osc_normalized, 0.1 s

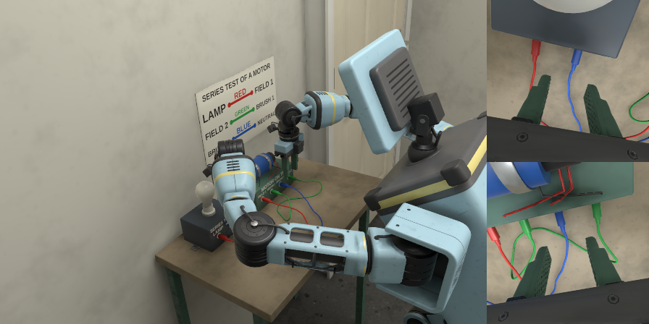R 612 -87 107, 1 0 -100, 0 -100 0, 43. L 611 204 106, 2 0 -100, 0 -100 0, 42. Base. Camera -124 1005 872, 57 -66 -48, -79 -61 -10

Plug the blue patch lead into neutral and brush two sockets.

[-0.087, -0.043, 0.070, 0.000, 0.000, 0.000, -0.38, -0.087, 0.039, 0.069, -0.004, 0.003, 0.002, -0.35, 0.000, 0.000, 0.000]
